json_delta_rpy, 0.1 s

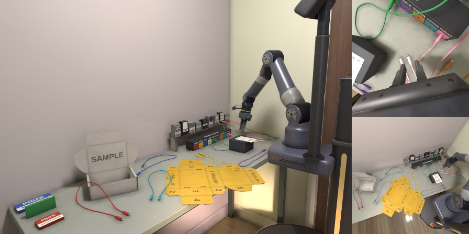R 490 -149 90, 13 16 -98, 77 -64 0, 25. Base. Camera -391 1384 549, 69 -69 -20, -71 -70 -4

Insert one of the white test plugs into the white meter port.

{"arm": {"position": {"x": -2.1, "y": 1.0, "z": -6.5}, "rotation": {"roll": 0.1, "pitch": 0.0, "yaw": 0.9}}}
